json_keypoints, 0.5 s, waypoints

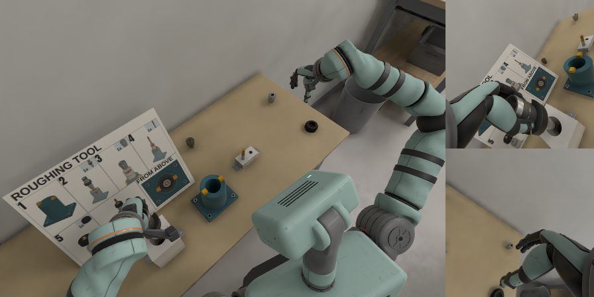R 569 -249 244, -1 0 -100, 100 -5 -1, 55, tips 13 4 106, 20 70 106, 5 73 105. L 388 303 234, 0 -1 -100, -100 4 0, 32, tips 13 -17 104, 21 -60 105, 4 -62 105. Camera 133 205 816, 51 -21 -83, -43 -90 -3
{"right": {"points": [569.5, -248.8, 364.0, 531.1, -246.9, 244.3, 606.0, -250.6, 243.7], "thumb": [12.9, 4.0, 105.9], "index": [19.8, 70.1, 105.6], "middle": [5.2, 73.1, 105.3]}, "left": {"points": [387.6, 303.7, 353.8, 361.7, 304.0, 233.8, 413.3, 302.1, 233.8], "thumb": [12.6, -16.8, 104.5], "index": [20.9, -60.4, 105.2], "middle": [3.8, -61.7, 105.2]}}

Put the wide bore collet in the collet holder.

{"right": {"points": [661.4, -271.9, 282.7, 631.5, -268.6, 162.8, 690.5, -275.0, 162.6], "thumb": [12.8, 12.1, 104.6], "index": [19.8, 64.5, 105.1], "middle": [5.2, 65.3, 104.8]}, "left": {"points": [419.8, 211.4, 391.0, 402.8, 217.6, 270.9, 437.0, 204.4, 271.0], "thumb": [16.0, -50.1, 91.6], "index": [18.2, -42.8, 100.1], "middle": [4.2, -43.4, 98.0]}}
